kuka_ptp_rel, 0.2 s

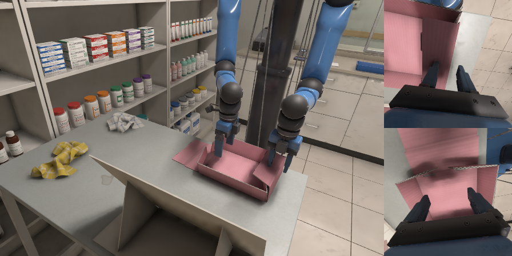R joints -27 15 85 0 -100 -60, 482 -10 904, 0 0 -100, -100 4 0, 91. L joints -3 9 95 0 -104 0, 491 196 912, 0 0 -100, 5 100 0, 44. Torso joints 781. Base. Camera 1242 257 1439, -76 -41 -50, -50 87 4

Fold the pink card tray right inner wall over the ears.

R: PTP_REL {A1 2.39, A2 -1.49, A3 4.29, A4 0.01, A5 -2.79, A6 -2.40}
L: GRIP(43.6)
